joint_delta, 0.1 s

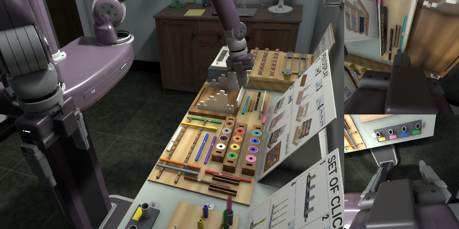R joints 39 -2 23 131 0 29 -39, 250 -342 1095, 0 0 -100, 0 -100 0, 94. L joints 29 52 23 81 23 16 -141, 485 393 897, 20 -1 -98, -98 2 -20, 5. Torso joints 818. Base. Camera 612 -634 1459, -33 76 -56, 93 35 -8

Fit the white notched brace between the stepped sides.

R498499499498500505501500 L524426589521677459299496 T498 B500500500
